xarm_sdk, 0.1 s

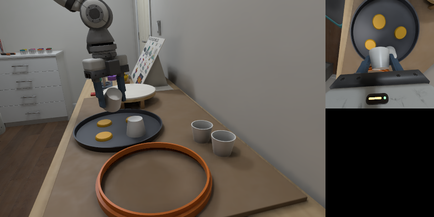R 614 75 127, 6 -1 -100, 70 71 4, 55. Camera 787 -482 316, -5 93 -36, 100 4 -3
arm.set_servo_cartesian([614.0, 75.5, 127.1, 178.0, 3.2, 135.2])
arm.set_gripper_position(427)

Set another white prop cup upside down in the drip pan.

arm.set_servo_cartesian([620.8, 95.3, 126.7, 177.7, 10.3, 141.7])
arm.set_gripper_position(412)
